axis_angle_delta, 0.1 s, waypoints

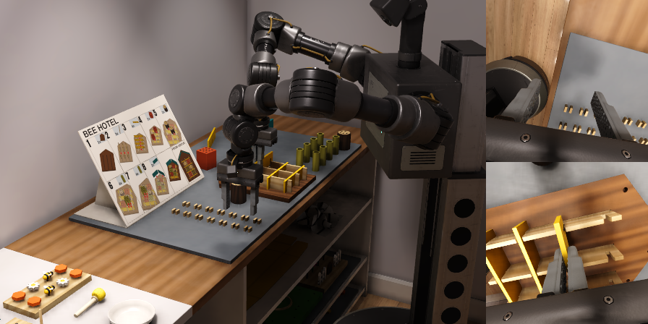R 454 -181 838, 1 0 -100, 85 -53 0, 5. L 540 241 884, 0 0 -100, 86 -52 0, 68. Base. Camera 658 1949 1681, -7 -93 -36, -100 7 0

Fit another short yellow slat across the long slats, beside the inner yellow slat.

right position: 0.0 0.0 -2.5; rotation: 0.48 -0.87 -0.14 0.1; gripper: 0.0
left position: 0.0 0.1 0.0; gripper: 6.9
base: 0.0 0.0 0.0
